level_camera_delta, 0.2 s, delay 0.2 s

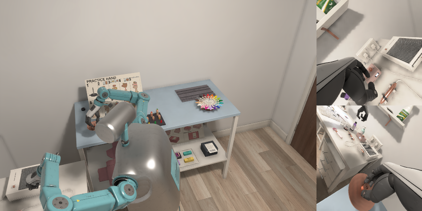R -450 1092 1334, 0 100 0, -80 -1 -59, 18, tips 15 30 124, 24 63 125, 6 64 126. L -602 1056 795, 0 100 0, 99 0 12, 7, tips 18 -31 107, 18 -63 108, 6 -44 74. Base. Camera 1221, -1 58 81, 100 2 0

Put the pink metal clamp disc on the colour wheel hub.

R538463481500500499485t500508498i500497499m500495498 L428500419500509501499t500500500i500500500m500500500
